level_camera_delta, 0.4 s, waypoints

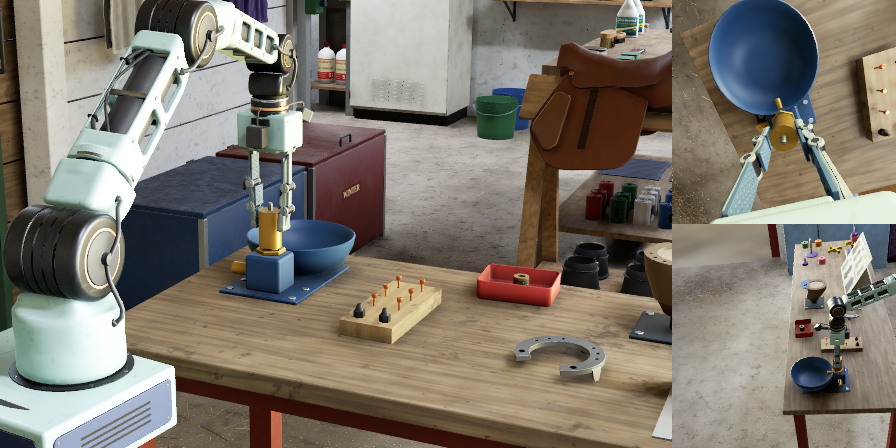R -110 516 1852, 0 100 1, 88 1 -47, 39. Base. Camera 1470, 0 27 96, 100 -1 0

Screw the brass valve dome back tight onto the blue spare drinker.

R500501500500524500490 B500500500
